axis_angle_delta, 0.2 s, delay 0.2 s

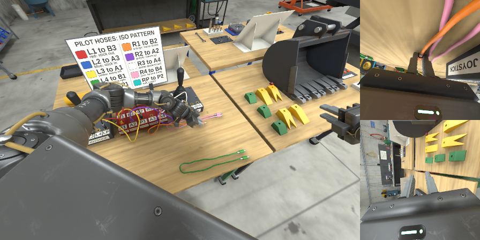R 634 -302 306, 83 35 -44, -20 -56 -81, 27. L 612 127 16, 38 -55 -75, 82 57 0, 13. Base. Head 25 53. Camera 117 31 690, 54 26 -80, 42 -91 0

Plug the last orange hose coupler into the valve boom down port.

right position: 0.0 0.0 0.0
left position: -0.9 1.3 4.9; rotation: 0.58 -0.68 -0.45 7.5; gripper: 0.0
head: -0.1 0.0
